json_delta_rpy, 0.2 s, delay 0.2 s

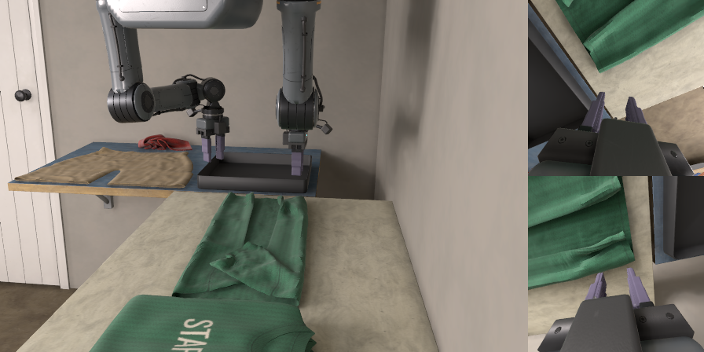R 445 -66 122, 0 0 -100, 95 32 0, 40. L 365 187 150, -1 0 -100, -95 30 1, 40. Base. Camera -978 -721 546, 85 46 -27, 48 -88 0

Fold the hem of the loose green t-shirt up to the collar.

{"right": {"position": {"x": 4.0, "y": 4.4, "z": -6.8}}, "left": {"position": {"x": 7.1, "y": -10.7, "z": -7.1}, "rotation": {"roll": 0.0, "pitch": 0.1, "yaw": 4.2}}}
